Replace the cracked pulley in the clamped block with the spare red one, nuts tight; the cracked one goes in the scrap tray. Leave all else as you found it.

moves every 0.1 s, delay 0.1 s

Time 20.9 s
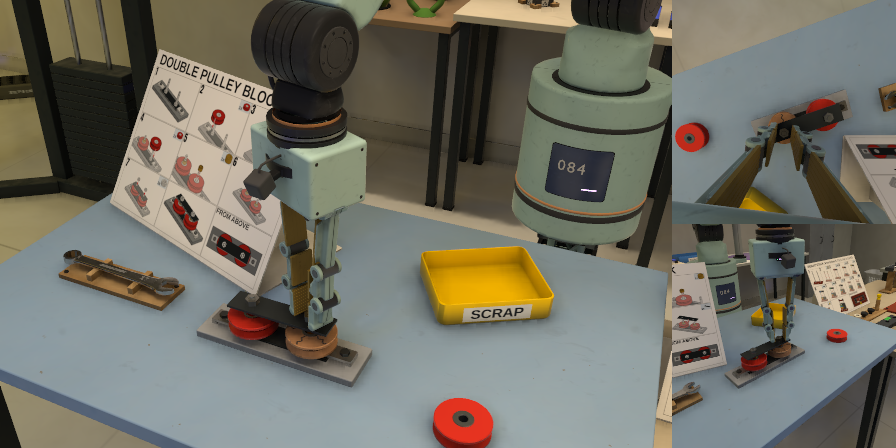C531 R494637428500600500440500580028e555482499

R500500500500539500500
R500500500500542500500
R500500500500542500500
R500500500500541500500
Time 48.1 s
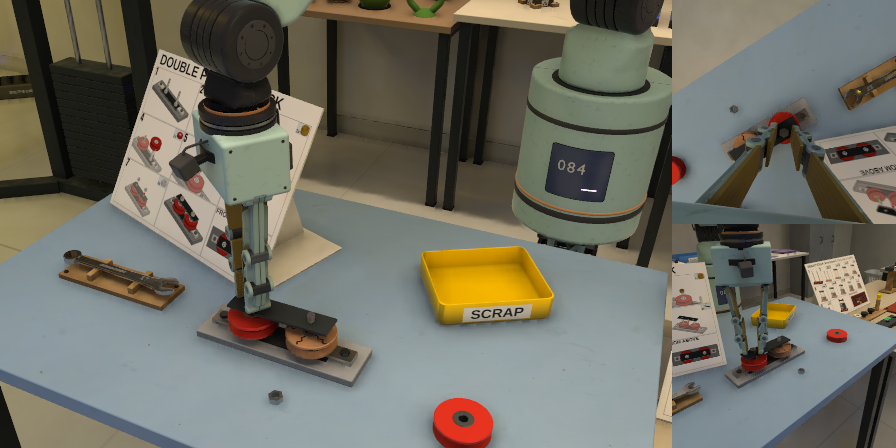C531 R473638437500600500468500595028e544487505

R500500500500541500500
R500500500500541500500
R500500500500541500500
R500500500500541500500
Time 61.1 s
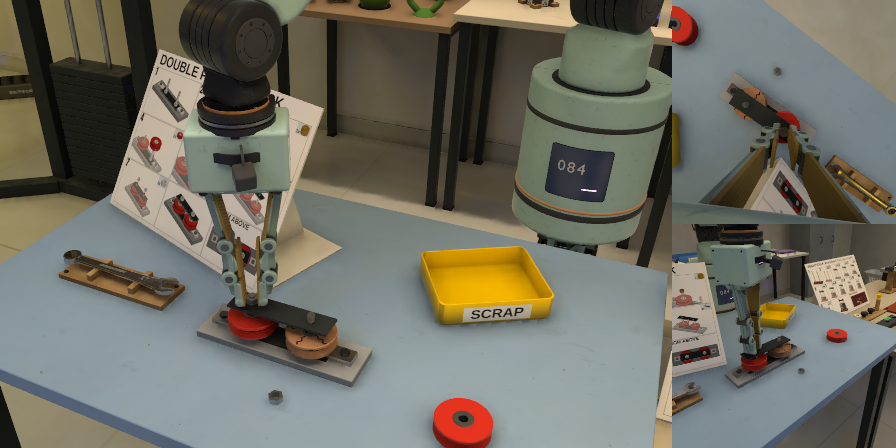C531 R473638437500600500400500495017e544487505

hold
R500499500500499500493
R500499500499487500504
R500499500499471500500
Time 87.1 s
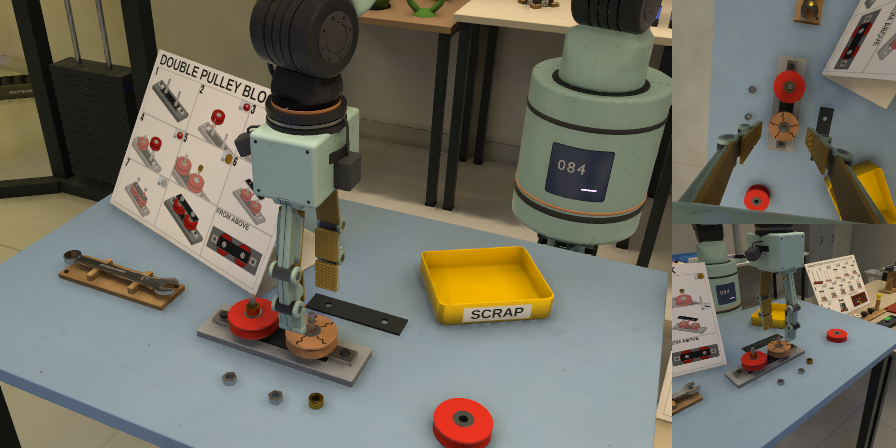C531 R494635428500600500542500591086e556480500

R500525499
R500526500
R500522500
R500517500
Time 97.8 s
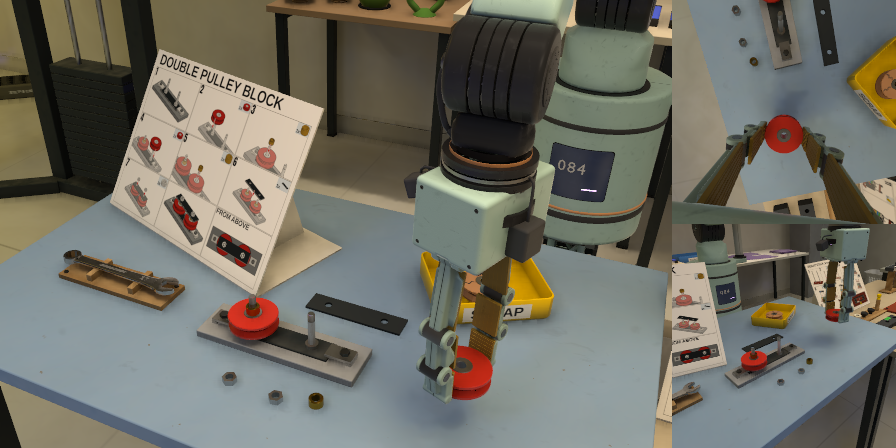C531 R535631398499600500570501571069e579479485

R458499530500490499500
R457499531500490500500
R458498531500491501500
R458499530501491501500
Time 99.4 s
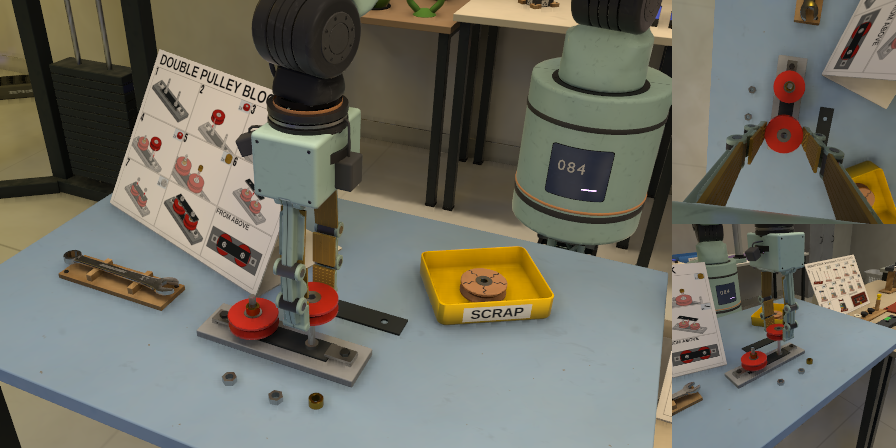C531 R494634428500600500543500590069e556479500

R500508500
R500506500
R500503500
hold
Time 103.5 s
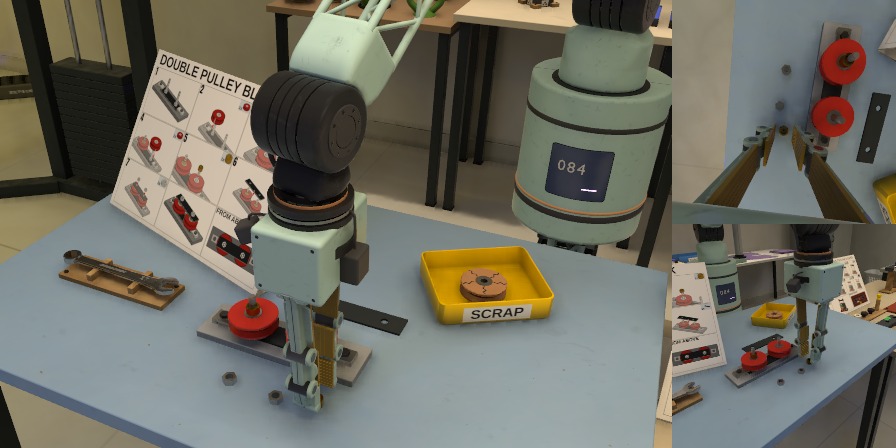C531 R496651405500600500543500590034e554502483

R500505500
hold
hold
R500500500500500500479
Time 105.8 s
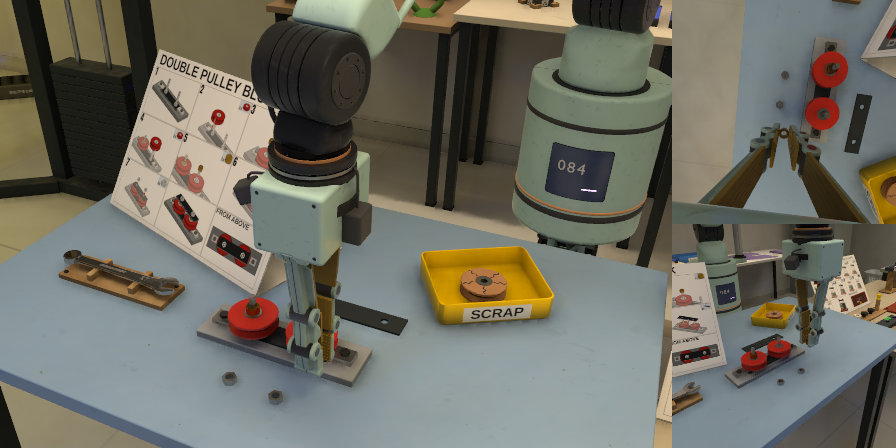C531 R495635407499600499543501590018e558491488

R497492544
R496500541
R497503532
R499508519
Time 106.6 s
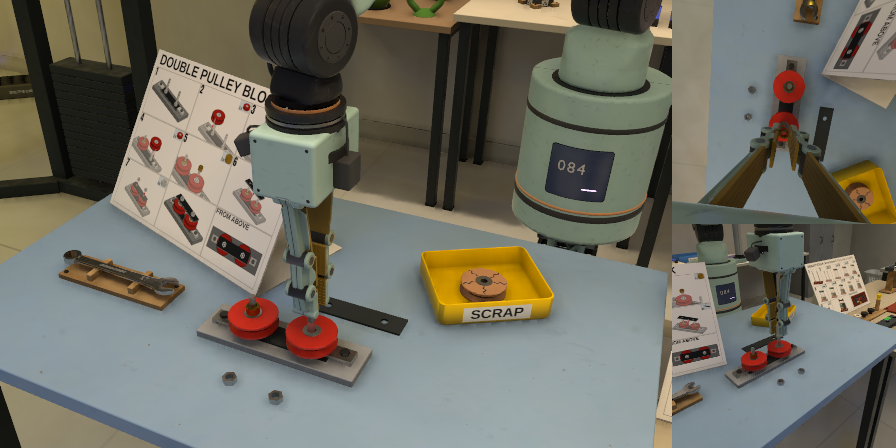C531 R494634428500600500543500590018e556480500

hold
hold
hold
R500503499
R500507499
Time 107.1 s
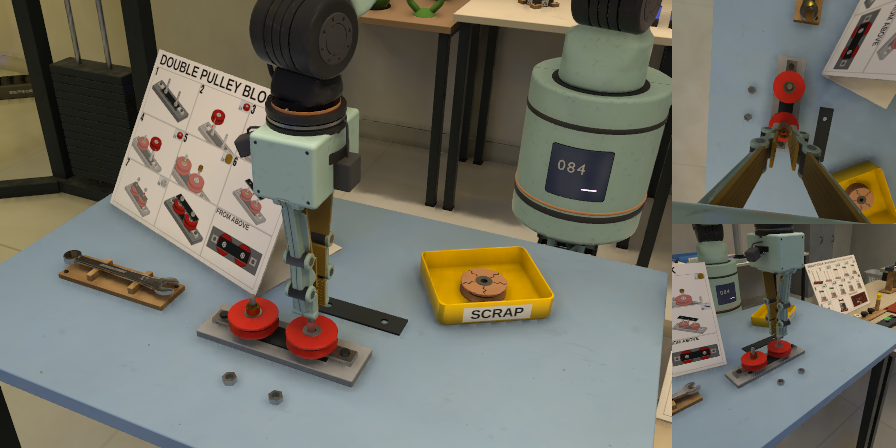C531 R494634428500600500543500590018e556480500

R500508499
R500507500
hold
hold
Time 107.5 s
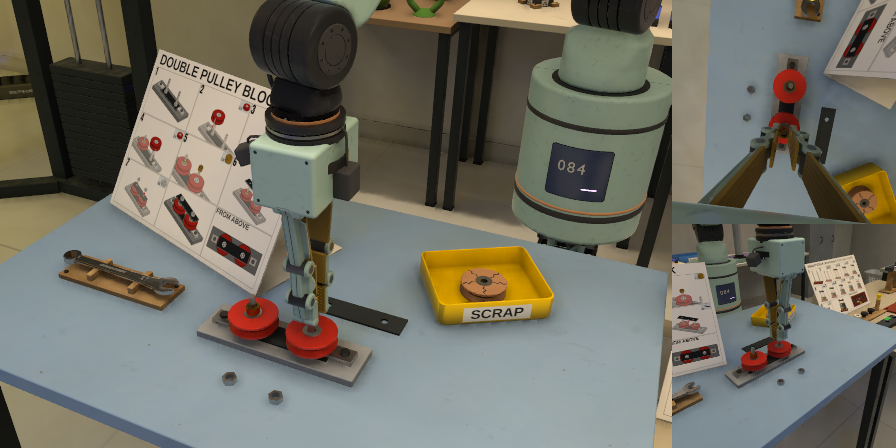C531 R494637428500600500543500590018e555482499

hold
hold
R500507500
R500512501
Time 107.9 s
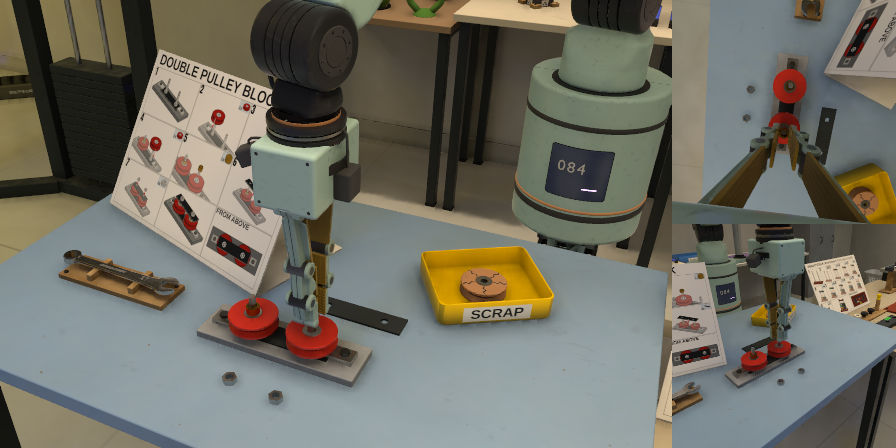C531 R494637428500600500543500590018e555481499

R500514500
R500509501500500500512
R500505500
hold
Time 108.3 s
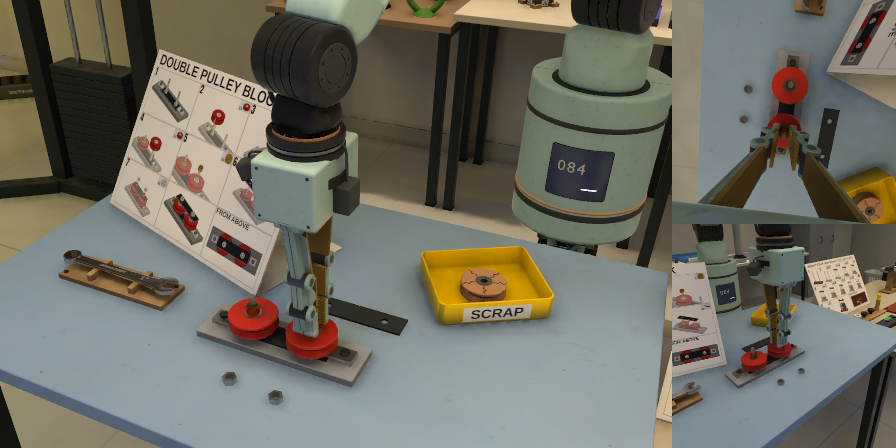C531 R494642428500600500543500590018e554484498

hold
hold
hold
R500492500
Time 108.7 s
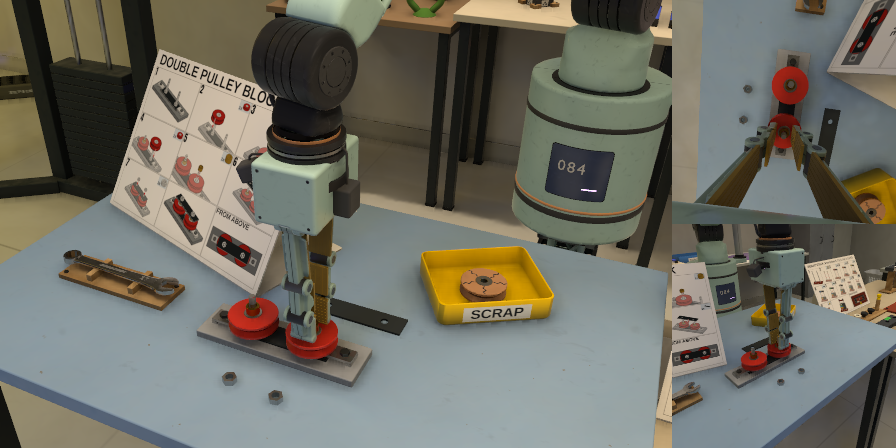C531 R494642428500600500543500590030e554484498

R500483501
R501474502
R503472504500500500522
R510479512
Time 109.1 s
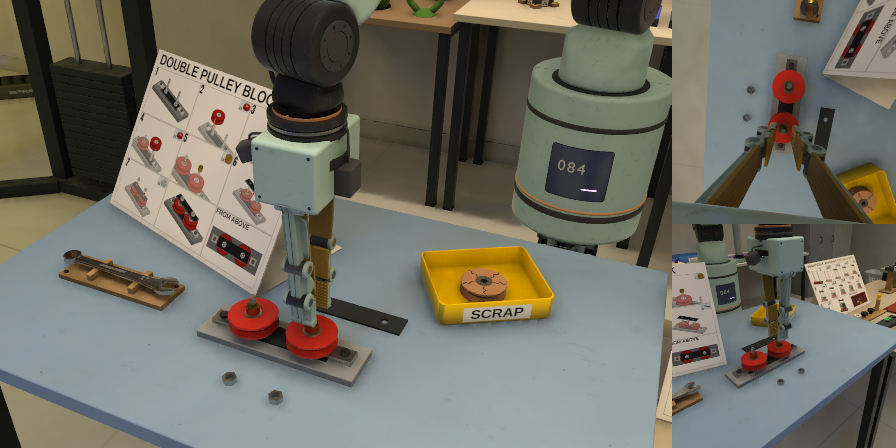C531 R494634428500600500543500590030e556480500

R517490523
R523498532
R526501538
R525508535
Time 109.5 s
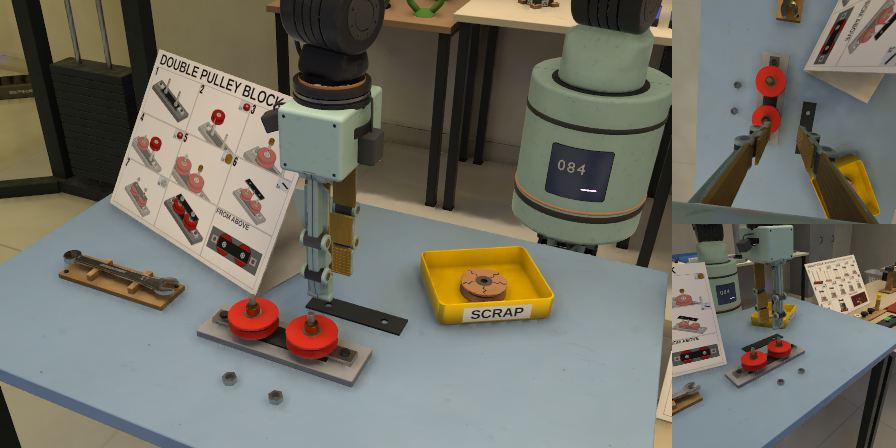C531 R502631439499600499543501590052e561470506

R520518528
R512529517
R506533508
R502528502501501499500
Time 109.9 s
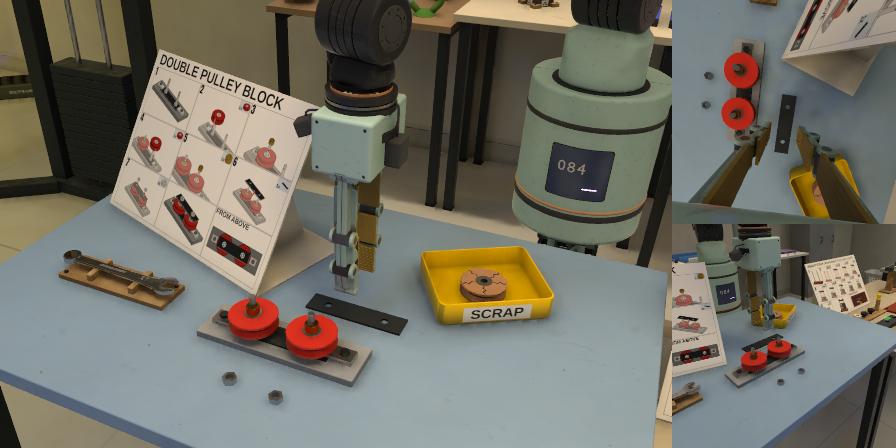C531 R509639449499600499543501590052e562466510

R501517500
R500507500
hold
hold
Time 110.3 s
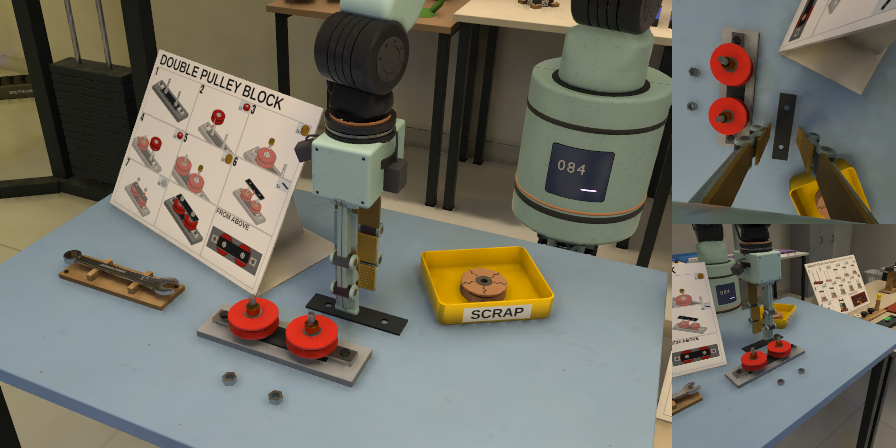C531 R509646450500600500543500590052e560471506

hold
R499508500
R500516500
R500519500
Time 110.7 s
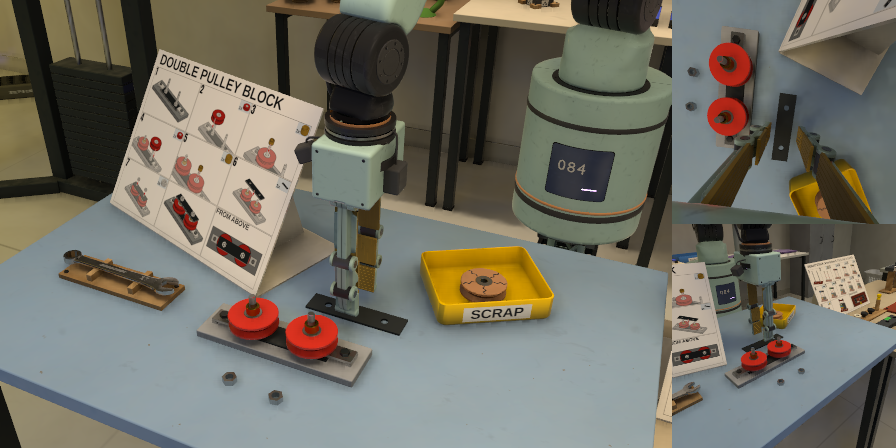C531 R509649450500600500543500590052e558473505

R500515500
R499508500
R500503500
hold
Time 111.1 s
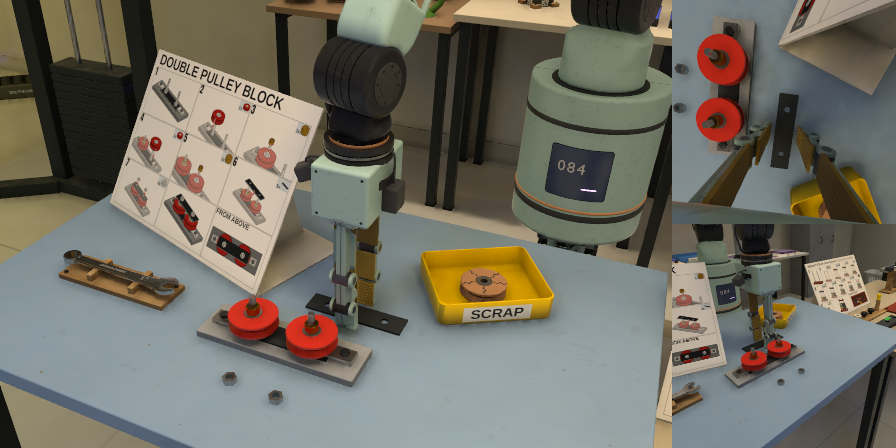C531 R509653450500600500543500590052e557475504

R500500500500500500476
R500500500
hold
hold
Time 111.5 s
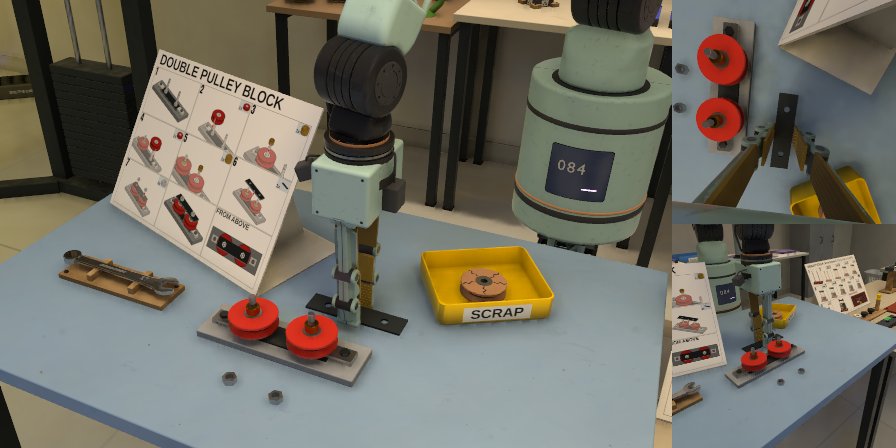C531 R509653450500600500543500590036e557475504

hold
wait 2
R500500500500500500490
hold
hold
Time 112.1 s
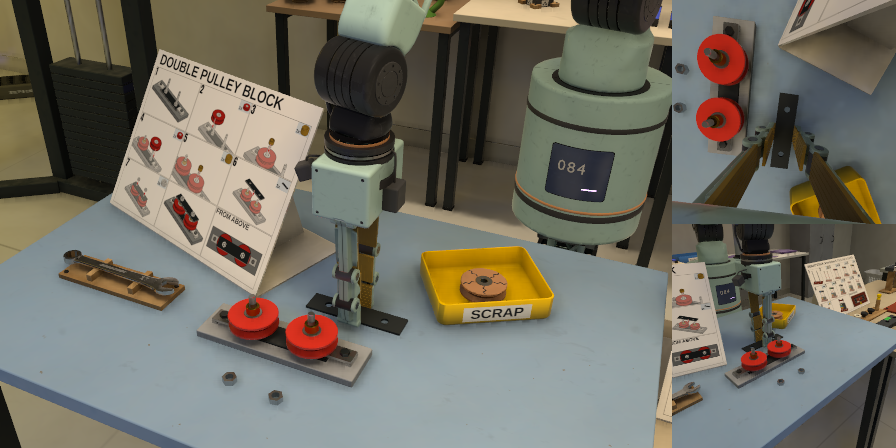C531 R509653450500600500543500590035e557475504

hold
hold
R500492500
R500482500
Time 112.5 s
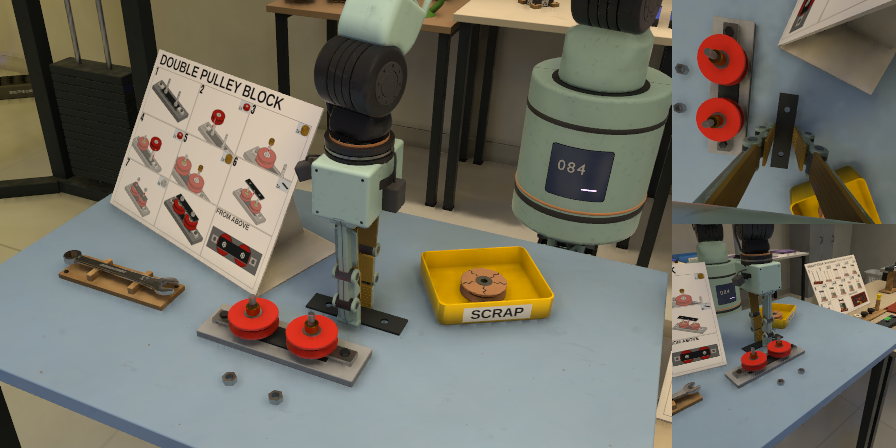C531 R509653450500600500543500590035e557475504

R500467500
R499457499
R494457496
R486464490
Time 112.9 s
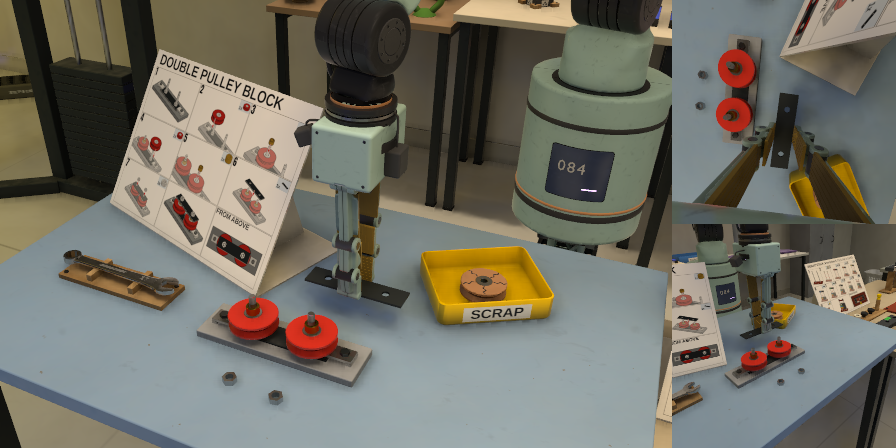C531 R508636449499600499543501590035e563466510

R474478482
R464490477
R459498474500499500500
R460501474
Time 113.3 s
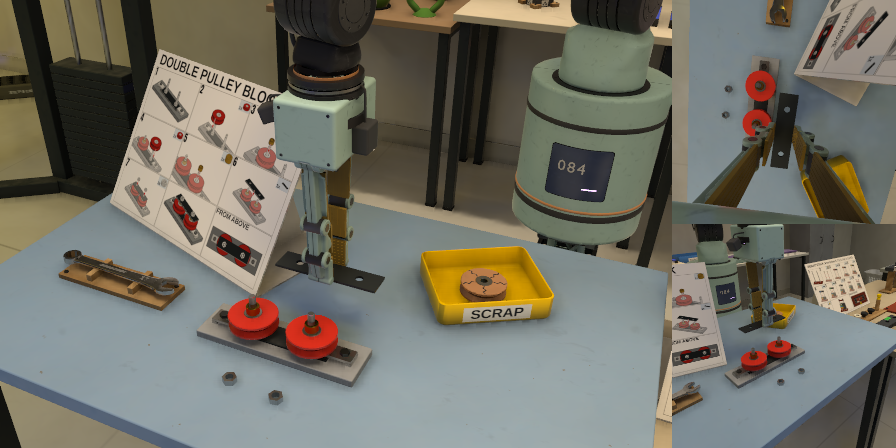C531 R495630440502600501543498590035e557472507

R466503477
R474507482
R485510490
R494511497
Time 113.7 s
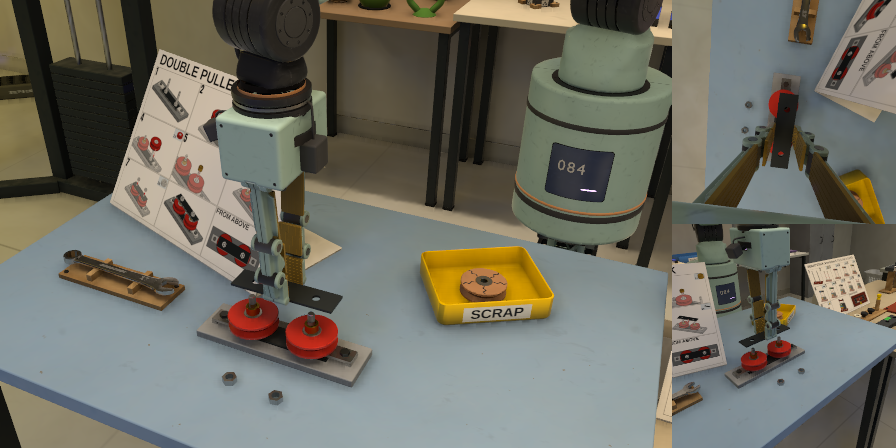C531 R484632433501600501542498591035e550482503

R499507500
R500502500
hold
hold
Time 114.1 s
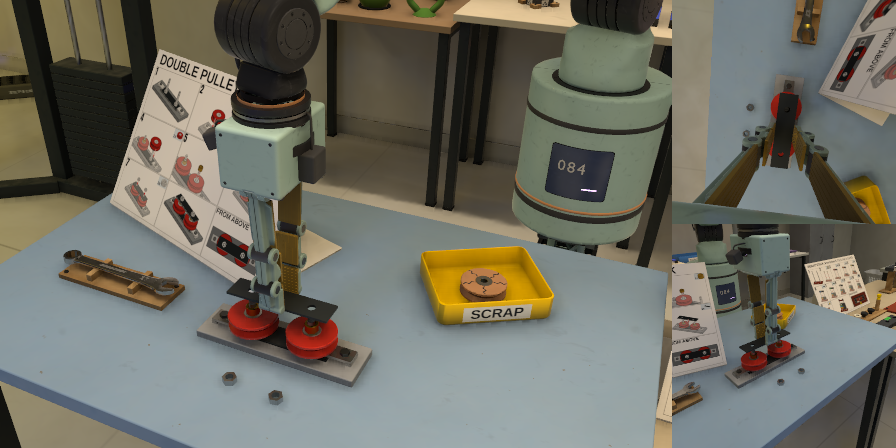C531 R484634433500600500542500591035e550482503

R499503500
R499506499
R500508499
R500506500
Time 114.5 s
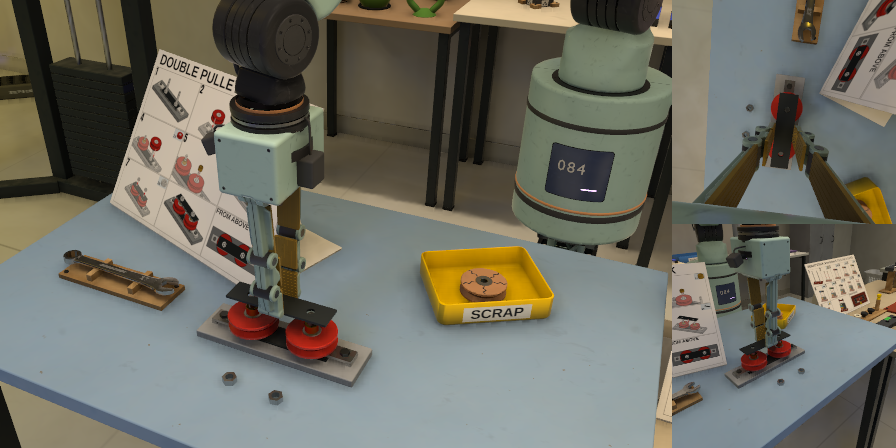C531 R483636432500600500542500591035e550483502

hold
R500501500
hold
R500500500
hold
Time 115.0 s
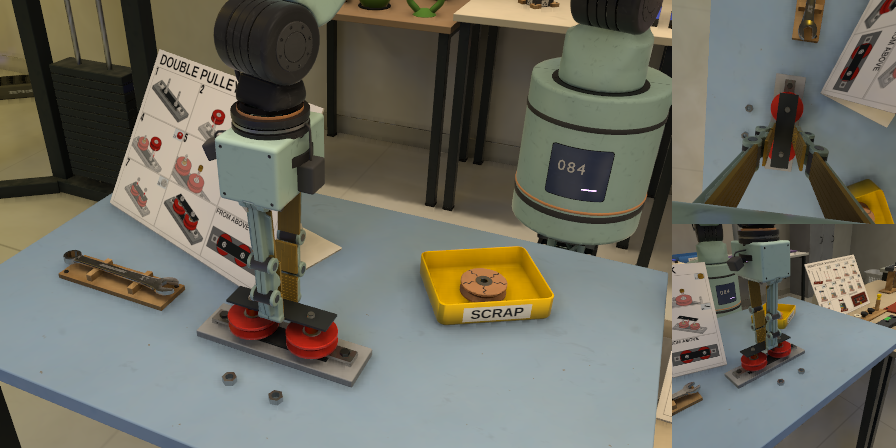C531 R483637432500600500542500591035e549484502

R500504501
R500507501
R500506500
hold
hold
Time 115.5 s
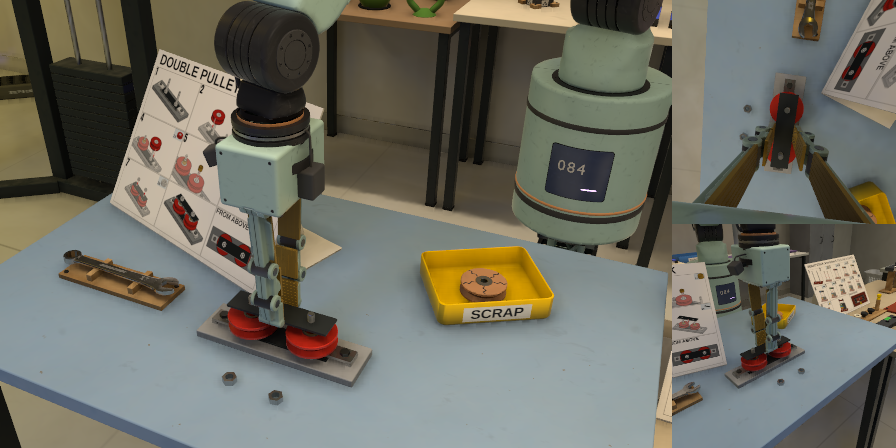C531 R483639433500600500542500591035e549485502

R500501500500500500513
hold
hold
hold
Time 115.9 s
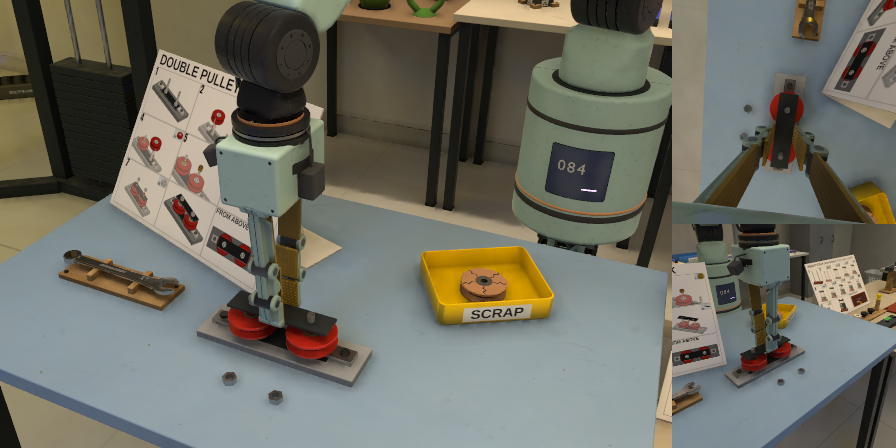C531 R483640433500600500542500591046e549485502

hold
hold
R500490500
R500481499500500500482
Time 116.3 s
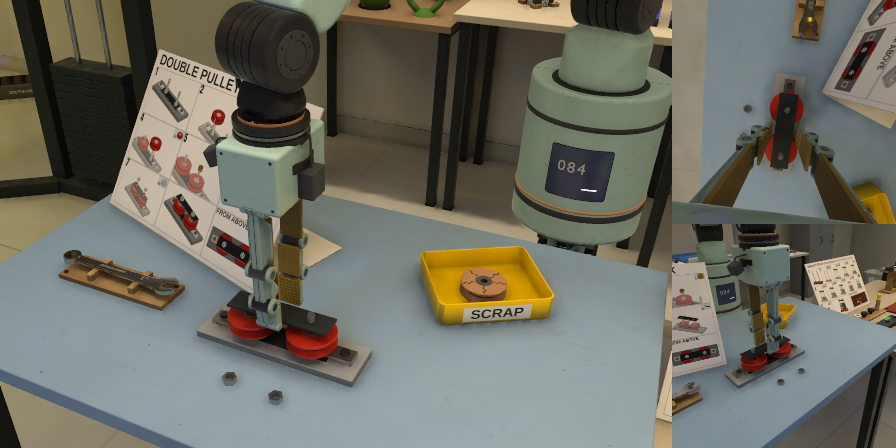C531 R483639433500600500542500591048e549485502

R500477494500499500500
R500481485500498500500
R500489470501496500500
R499497457501494500500
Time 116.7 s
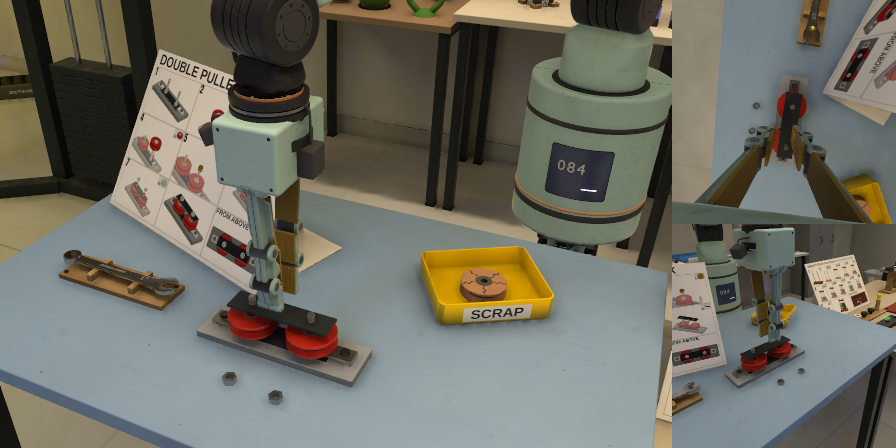C531 R483630426500600500540500592030e551484500

R499508451500493500500
R499515456500492500500
R500525470499492500500
R499536483498493501500
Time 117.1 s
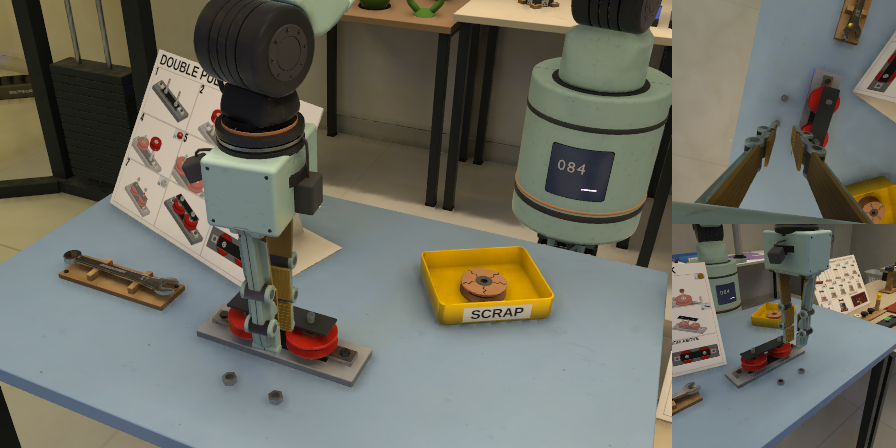C531 R483635408501600502529498596030e550499489

R499531494498496501500
R500520498
R500509500
R500503500
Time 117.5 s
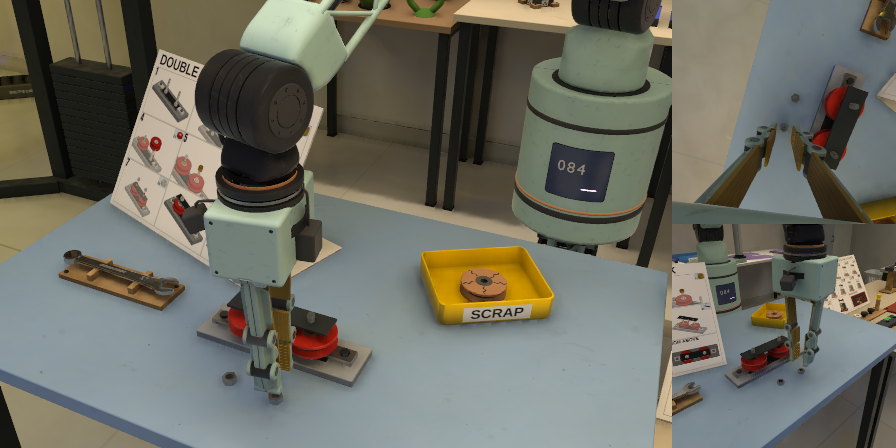C531 R483645407500600501526499597030e549504486

hold
R500500500
R500501500
R500509500
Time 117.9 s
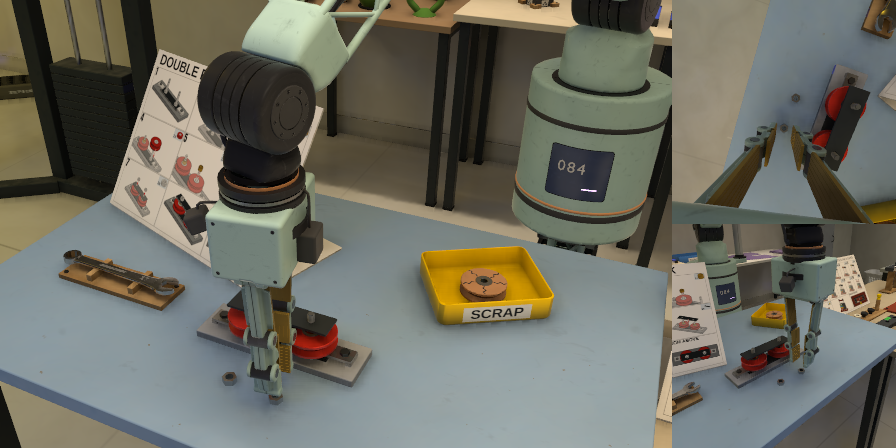C531 R483645407500600500526500597030e549504486

R500517500
R501520500
R501517500
R500510500
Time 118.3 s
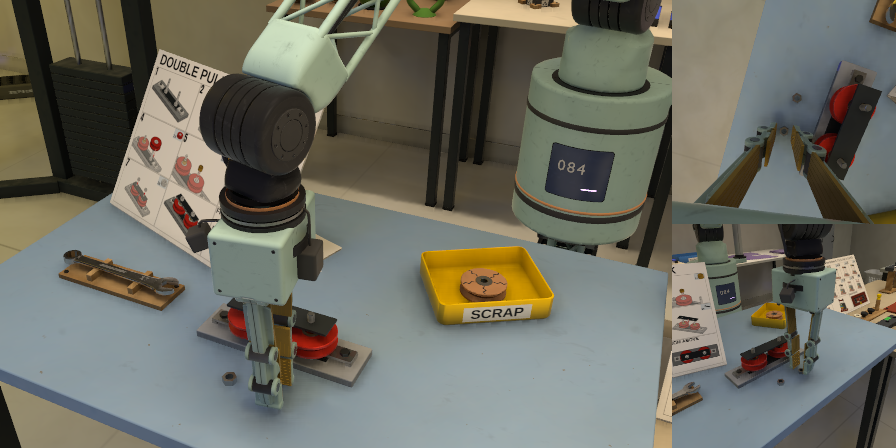C531 R483652407500600500526500597030e548507485

hold
hold
R500500500500501500481
hold
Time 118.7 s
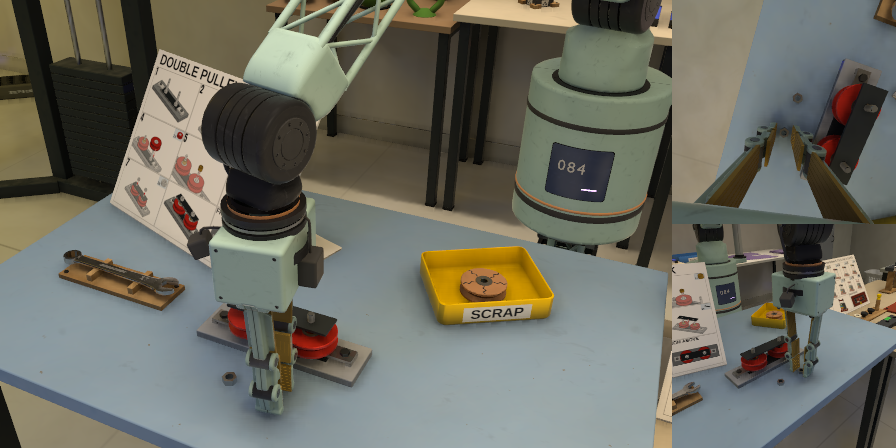C531 R483653407500600500526500597030e548508485

hold
hold
hold
hold
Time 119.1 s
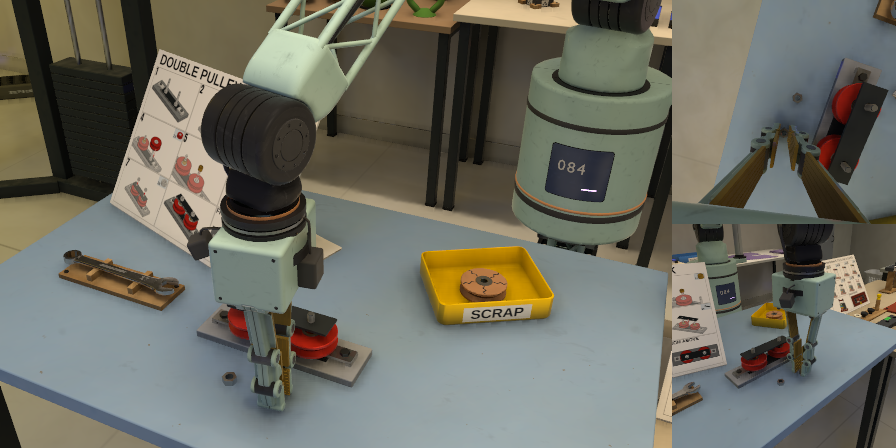C531 R483653407500600500526500596016e547508485

R500500500500500500493
hold
R500500500500500500504
hold
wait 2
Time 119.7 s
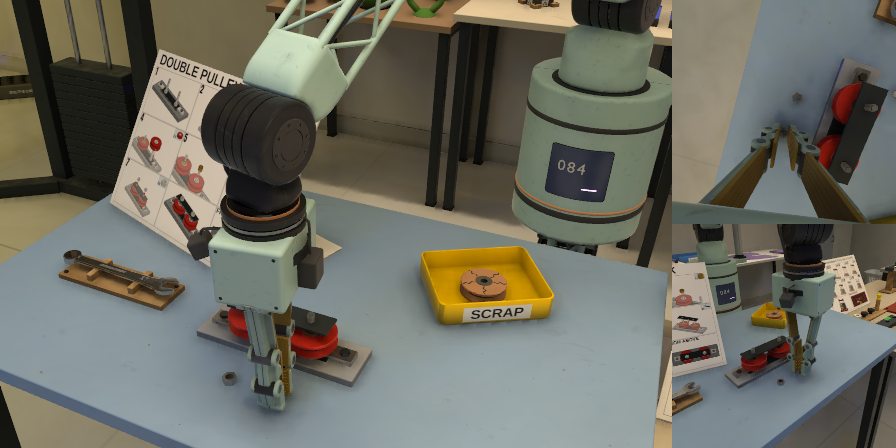C531 R483653407500600500526500596016e547508485

hold
hold
hold
R500492500
R500483500500498500500
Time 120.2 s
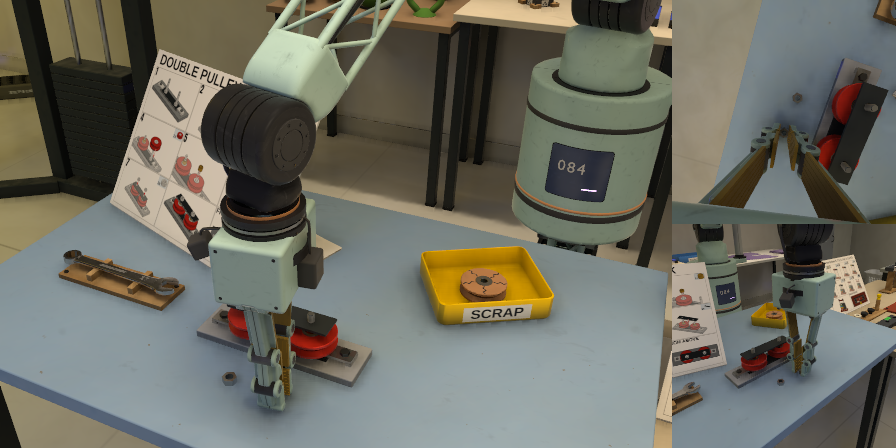C531 R483653407500600500526500596016e548508485

R500471500500489500500
R501465501500479500500
R504459507500471499500
R508459515501466499500
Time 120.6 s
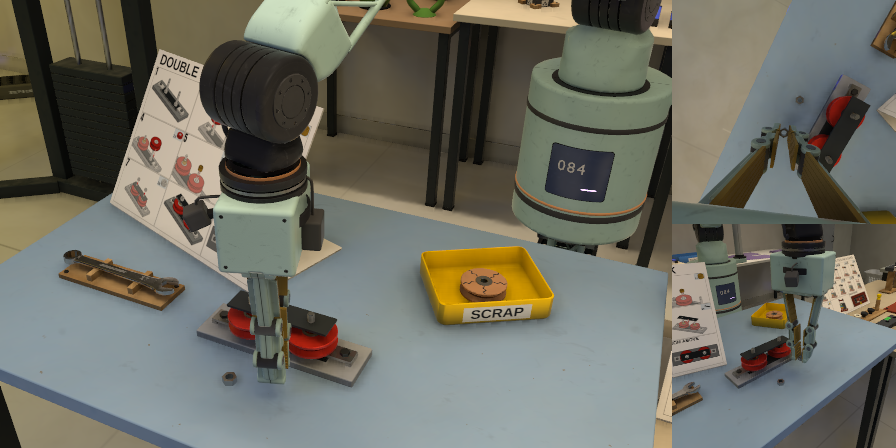C531 R484638408500600499498500600016e551498489

R514472528501464499500
R520487539501464499500
R520498540501470499500
R517502534501477499500
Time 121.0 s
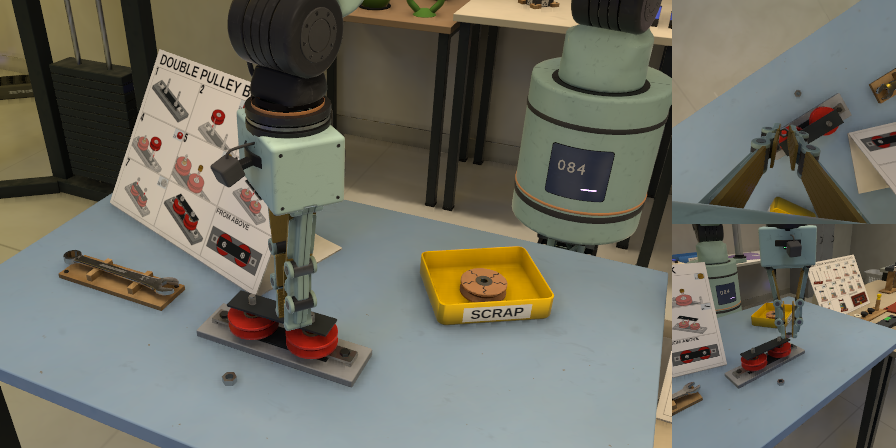C531 R490630420499600499453501588016e555485496

R510509521502486499500
R504512509502494499500
R500509501502498499500
hold
